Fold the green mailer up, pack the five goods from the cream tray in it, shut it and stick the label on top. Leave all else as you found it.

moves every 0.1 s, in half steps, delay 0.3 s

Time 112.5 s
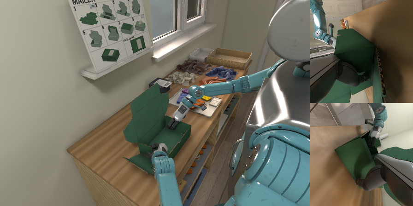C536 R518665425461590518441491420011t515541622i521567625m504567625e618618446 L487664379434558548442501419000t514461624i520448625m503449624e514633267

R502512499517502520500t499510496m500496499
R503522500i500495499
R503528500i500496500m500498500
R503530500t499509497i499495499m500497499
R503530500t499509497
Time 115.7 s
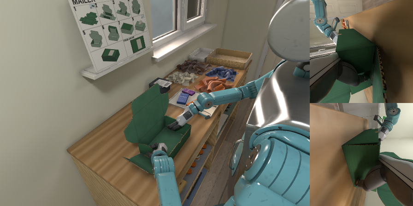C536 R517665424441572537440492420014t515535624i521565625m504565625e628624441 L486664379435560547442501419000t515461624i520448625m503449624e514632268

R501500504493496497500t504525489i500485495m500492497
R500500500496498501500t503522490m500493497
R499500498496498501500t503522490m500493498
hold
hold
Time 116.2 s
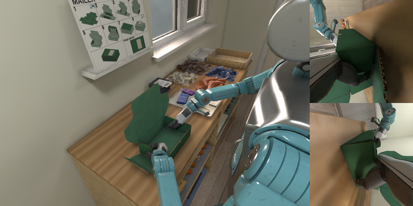C536 R518665425447580530442491419004t515541622i521559624m504561624e625620445 L487664379435560547442501419000t515461624i520448625m503449624e514633268

Rt503516494i499494498m501496499
Rt502515494i500495498m501497498 Lt503473488
Rt503517493i500494498m500496498
R499504498505498507500t503522490i500491496m500494497
R500506497518500519500t503523489i499490496
R502510496522502521500t503524489i499489496m500493497
R502516496
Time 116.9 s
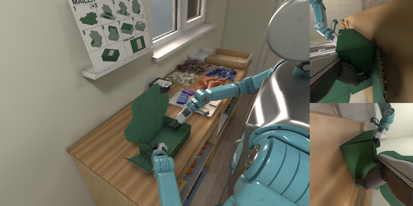C536 R518665425447580528442490419005t515540623i521559624m504561624e625619445 L487664379435560547442501419000t515461624i520448625m503449624e514632268

R502524499507498507500
R502528499t502525489
R503528500m501494498
hold
R503528500
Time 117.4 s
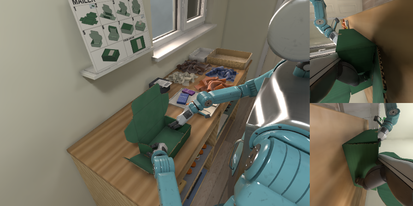C536 R517664425442573536441493419004t517540623i521558623m504560624e627622443 L487664379435560547442501419000t515460624i520448625m503449624e514632268

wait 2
L498504501t501486495i500510496m501504498
L498498501t500499500i500501500m500501500
L498494501t500501500i500499500m500499500
L497486502498500497500t500501500i500498500m500498500
L494464502486500480500t500502499i500498499m500498499
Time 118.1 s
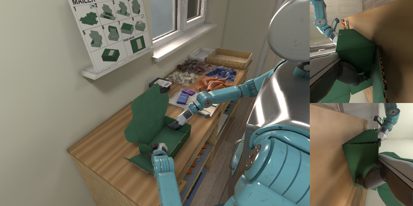C536 R517665425442573536441493419004t516540623i521558623m505560624e627622443 L487664379435560547442501419000t515461624i520448625m504449624e514632268

L490440497472498461500t500502499i500498499m500497499
L486422488468500449500t500508500i500491500m500490501
L482414478470502445500t500513500i500486500m500487501
L470412462475504441500t500514501i501485501m500486501e438442520
L458414449481504440500t500509500i501490500m501489500
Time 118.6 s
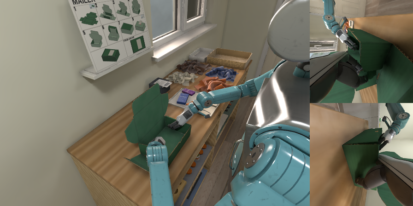C536 R517665425441573535442492419004t516540623i521558624m505560624e627622443 L486655378447576538443501418004t515464624i520445625m503446624e507629271

L444434432493506439500
L432460418505508438500
L422496405516510440500
L419524401521510443500
L427560405523508456500
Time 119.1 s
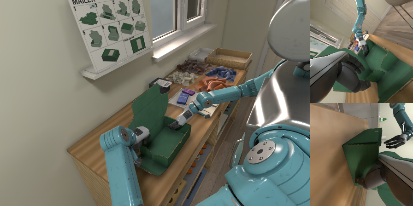C536 R517665425441573535442492419004t516540623i521559624m505560624e627622443 L476635362500596528445523420035t515478624i521429625m504428625e492613271

L440582420523504471500
L480576468522500479500
L515552521518500484500
L536524553515500487500
L541502561515500490500
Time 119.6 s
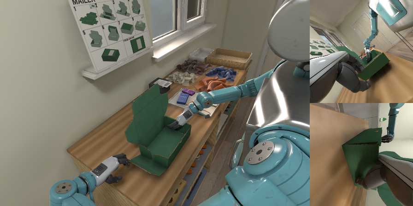C536 R517665425441573535442492419004t516540623i521558624m505560624e627622443 L462647342533583544453555431036t515479624i521428625m504428625e493615272

L544488562513496493500
L547480565512494499500
L547478569510492503500
L548482574507490507500m500500501
L548492571507490507500e526524501
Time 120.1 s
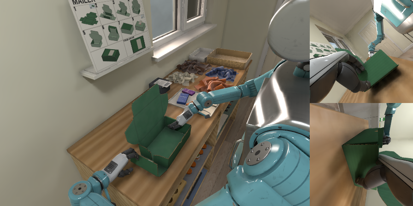C536 R517665424442573535442492419004t516540623i521559624m505560624e627622442 L472648356539573556460568439036t515479624i521428625m504428625e497622278

L545502566507488510500
L535510556505486514500
L527514545502486516500i501499500
L515514528490488524500m500500499
L511516519477490534500
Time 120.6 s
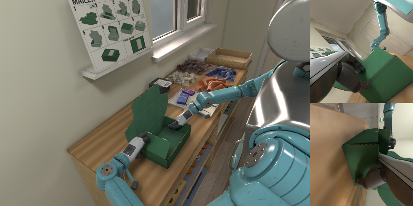C536 R517665424442573535442492419004t516540623i521559624m505560624e627622443 L484646374529571564460569440036t515479624i521429625m504428626e504629279

L507524517469492542500t500499500m500501499
L504530517467494543500t501494500i499502500m500502500
L499536513466496542500t501492499i499504500m500503500
L496542508462498540500
L493548505462498537500
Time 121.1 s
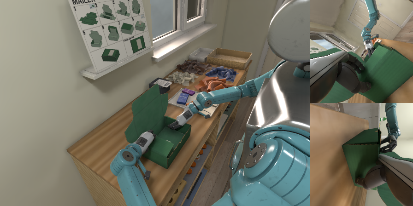C536 R517665425442573536441493419004t516540623i521558624m505560624e627622443 L486650379500585553450546426040t514482624i522427625m504428625e505628276

L490548500464500533500
L492534499475500520500t500495500i500503500m500502500
hold
Lt500499500i500502500m500501500
Lt500501500
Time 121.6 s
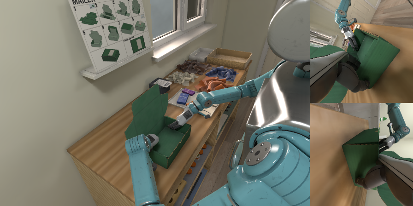C536 R517665425442573536441493419004t516540623i521558624m505560624e627622442 L484660379471592525443504418030t515476623i521430625m504431625e499625280

Lt500502500i500501500
L493506497497500500500t501496500i500504499m500501500
L491510494496500498500t501494499i500506499m500502500
L491512494500500497500t501492499i500507499m500503500
L493512493507500495500i500508499m500504499
L493510493513498498500t500494499m500504499
L495508493518498504500i500508498
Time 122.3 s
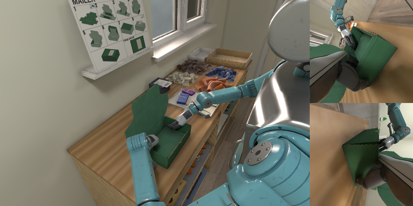C536 R517665425442573536441493419004t516540623i521558624m505560624e627622442 L484661379470593522443501418026t515472624i521430625m504432625e499625282

L495508493521498512500t501494499i500509498m500504499
L497508495520496520500t501493498m500505498
L498508494518496529500t502490497i500512497m500507498
L499510496518496536500t502489497i499512497
L498512497515496531500t502489497i499513497m500507498
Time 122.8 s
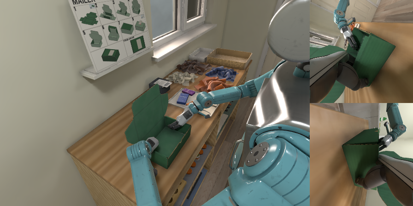C536 R517665425442573536441493419004t516540623i521558624m505560624e627622442 L484662378468588534443511419022t515470623i521432625m504434625e502627276

L496514498508498519500t502488497i499512497
L494516499t503487496i499512496m500506498
L496518501t503485495i499512496m500506498
L496518501t503485495
L496516501t504484495i500511497m500505498
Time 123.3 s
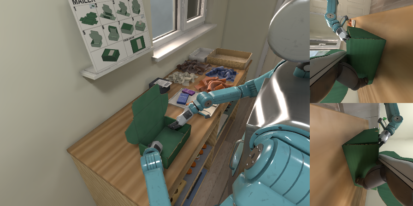C536 R517665425442573536441493419004t516540623i521558624m505560624e627622442 L484662378447573544443509418016t514467623i521436625m504437624e509630269

hold
L497514502t505482494i500511497m501506498
Lt506481493i500511496
hold
Lt506479492i499511496m500506498
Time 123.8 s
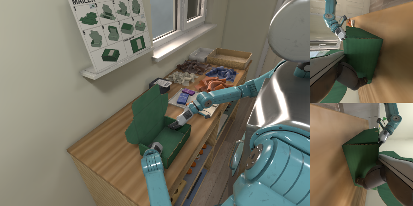C536 R517665425442573536441493419004t516540623i521558624m505560624e627622442 L483663377446572545443508418010t513465622i521440624m504440624e510630269

hold
hold
L498510501497500495500
L499504496493500490500
L501502494495500489500
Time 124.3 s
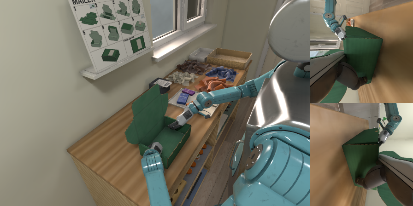C536 R517665425442573536441493419004t516540623i521558624m505560624e627622442 L483664377446572544443508418008t513464622i520442623m504442624e510630269

L502504496497500490500t507478492i500514495m500509497
L502504499499500488500
L500504500499500488500
hold
L500506500499500496500
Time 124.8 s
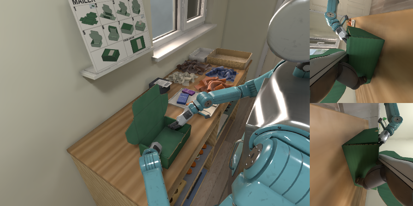C536 R517665424442573536441493419004t516540623i521559624m505560624e627622442 L483663376450576542444509418006t513463622i520442624m504441624e509630269

hold
hold
L505514497501500512500t508479491m501509496
L508522494505498524500
L508526494504498519500
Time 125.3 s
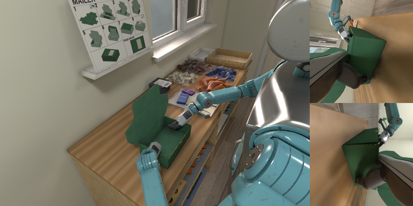C536 R517665424441573536442492419004t516540623i521559624m505560624e627622442 L483663376454578542445511418005t513462622i520443624m504442625e508629269

L507530495
L505534497t505479491i500513494m500507496
L505536497
R503528505 L505538497
hold
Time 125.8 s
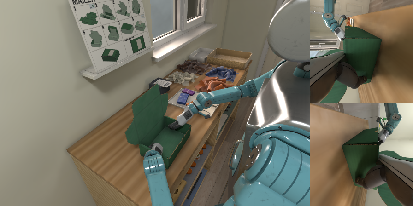C536 R517665424441573536442492419004t516540623i521559624m505560624e627622442 L484664376445571544445508417004t513462622i520444624m504443624e511631267

hold
hold
hold
Lt506481492i499512495m501507497
L504538495t506483493i499510496m501506498
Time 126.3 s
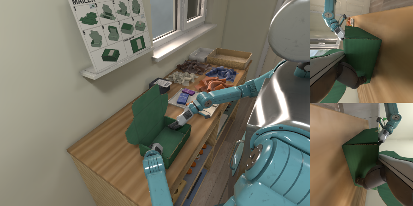C536 R517665424441573536442492419004t516540623i521559624m505560624e627622442 L484664376446572543445508417004t511462622i521444624m503443624e511631268

Lt506484494i499509497m501505498
Lt506485495i499508497
Lt506486495
Lt506487496i500508497
Lm500504498
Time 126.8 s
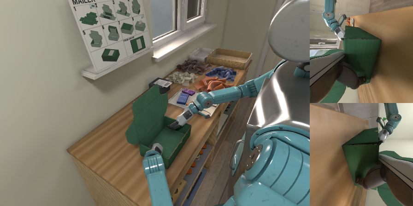C536 R517665424441573536442492419004t516540623i521559624m505560624e627622442 L484664376446572543445508417004t511462622i521444624m504443624e511631268

Lt506487496i500507497
L504534495
R504520502507496507500t501513495i500494498m500497499 L504526495t503493498i500503499m500502499
R503506500507492507500t500501500i500499500m500499500 L504510492t500499500i500500501m501500500
R502498499506492508500t500499500i500501500m500501500 L506502491501500504500t500501500i500499500m500499500
R503494500t500499500i500502500m500502500 L504496495502500506500t500501500i500499500m500498500
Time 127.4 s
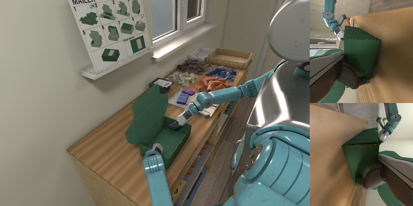C536 R517665424441573536442493419004t516540623i521559624m505560624e627622442 L484665376446573543445508417005t511463622i521444624m504443624e511631268

R501480502499496496500t500499500i500502500m500503500 L502482499495500496500t500502500i500498500m500498500e497498507
R499458498490496473500t500498500i500503500m500503500 L501462502479502481500t500502500i500497500m500497500e469486529
R502440496482498454500t499488500i500511501m500508500 L503444500468502469500t502509500i500490500m500491500
R511432492474498447500t499482500i500517501m500514500 L507438495463502462500t503515501i500484500m500486500
R524430495473498448500t499478500i500520501m500515500 L513434488464502457500t504520501i500480501m500482501
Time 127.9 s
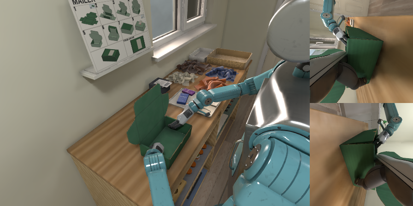C536 R517661424443575533445495417010t516538624i521562624m505563625e627620445 L485662375448576539445505416010t510466623i521441625m504440624e511631268

R535432507473498455500t500479500i500520500m500517500 L518428480467502454500t503521501i500480501m500481501
R543450526477506467500t500483500i500515500m499515500 L499436461474490457500m500486501
R548474549487520482500i500507500m499509500 L468456434480472465500
R543496560494536492500i500501500 L444472415485458472500
R536504553495550496500i500498500 L435478409489452474500i500499500
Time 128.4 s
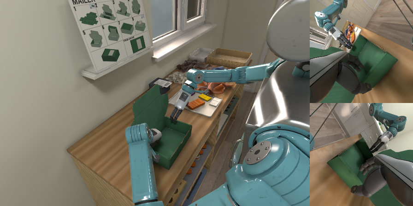C536 R524645424479597514445500417057t515513624i521586625m505583625e614608453 L489646371480597513445500416056t514488624i521417626m504418625e497623280

R528506546493558497500 L447484430490462480500
R526508543493560497500 L473492465496480491500
R526508543494560499500 L494500492
R529508543494558499500
R529506543494558499500
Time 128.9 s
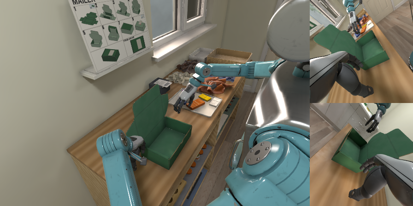C536 R534644437490599513417499445069t515505624i521589625m504589625e626603455 L477639351501600500476500403066t515494624i521413626m504413626e494615269

R526508543494560499500
R526508543494560499500
R527508545493560497500
R528510546493558500500
R531512549494558502500
